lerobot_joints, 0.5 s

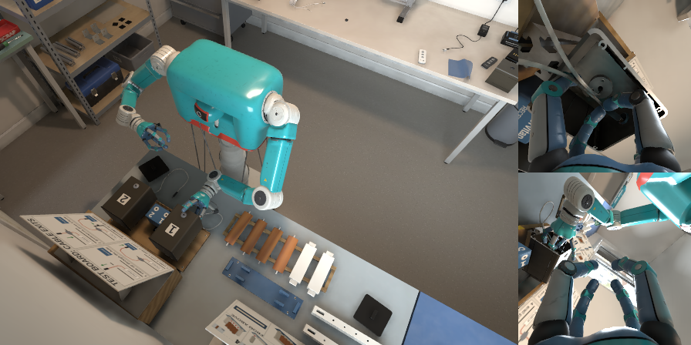R joints 2 48 -15 135 110 -48 -45, 291 -122 289, 10 99 -13, 18 11 98, 30, tips 0 -21 123, 22 0 123, 0 22 123, -21 0 123. L joints 47 24 -98 99 -44 -97 22, 461 88 120, 100 0 -2, 0 100 -2, 2, tips 0 7 111, 49 0 123, 0 -8 111, -81 0 119. Torso joints 470. Base. Camera 773 596 1337, -46 -26 -85, -51 86 2
{"right_j1.pos": 1.7, "right_j2.pos": 48.4, "right_j3.pos": -15.2, "right_j4.pos": 135.3, "right_j5.pos": 109.6, "right_j6.pos": -47.7, "right_j7.pos": -44.7, "right_grip.pos": 24, "right_thumb_x.pos": 0.0, "right_thumb_y.pos": -21.4, "right_thumb_z.pos": 123.0, "right_index_x.pos": 21.8, "right_index_y.pos": 0.0, "right_index_z.pos": 123.0, "right_middle_x.pos": 0.0, "right_middle_y.pos": 21.8, "right_middle_z.pos": 123.1, "right_ring_x.pos": -21.4, "right_ring_y.pos": 0.0, "right_ring_z.pos": 123.5, "left_j1.pos": 47.4, "left_j2.pos": 23.8, "left_j3.pos": -97.7, "left_j4.pos": 99.0, "left_j5.pos": -43.6, "left_j6.pos": -96.8, "left_j7.pos": 22.3, "left_grip.pos": 1, "left_thumb_x.pos": 0.0, "left_thumb_y.pos": 7.1, "left_thumb_z.pos": 111.2, "left_index_x.pos": 49.5, "left_index_y.pos": 0.0, "left_index_z.pos": 123.3, "left_middle_x.pos": 0.0, "left_middle_y.pos": -7.8, "left_middle_z.pos": 111.2, "left_ring_x.pos": -80.6, "left_ring_y.pos": 0.0, "left_ring_z.pos": 119.0, "t1.pos": 469.8, "forward.pos": 0.0, "left.pos": 0.0, "turn_left.pos": 0.0}

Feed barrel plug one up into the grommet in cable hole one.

{"right_j1.pos": 1.8, "right_j2.pos": 48.4, "right_j3.pos": -15.2, "right_j4.pos": 135.3, "right_j5.pos": 109.6, "right_j6.pos": -47.7, "right_j7.pos": -44.7, "right_grip.pos": 24, "right_thumb_x.pos": 0.0, "right_thumb_y.pos": -21.4, "right_thumb_z.pos": 123.1, "right_index_x.pos": 21.9, "right_index_y.pos": 0.0, "right_index_z.pos": 123.0, "right_middle_x.pos": 0.0, "right_middle_y.pos": 22.3, "right_middle_z.pos": 123.2, "right_ring_x.pos": -21.2, "right_ring_y.pos": 0.0, "right_ring_z.pos": 123.5, "left_j1.pos": 48.6, "left_j2.pos": 24.6, "left_j3.pos": -96.4, "left_j4.pos": 100.2, "left_j5.pos": -42.5, "left_j6.pos": -96.0, "left_j7.pos": 21.1, "left_grip.pos": 0, "left_thumb_x.pos": 0.0, "left_thumb_y.pos": 3.4, "left_thumb_z.pos": 108.6, "left_index_x.pos": 51.9, "left_index_y.pos": 0.0, "left_index_z.pos": 123.3, "left_middle_x.pos": 0.0, "left_middle_y.pos": -2.4, "left_middle_z.pos": 107.5, "left_ring_x.pos": -80.7, "left_ring_y.pos": 0.0, "left_ring_z.pos": 118.9, "t1.pos": 469.8, "forward.pos": 0.0, "left.pos": 0.0, "turn_left.pos": 0.0}
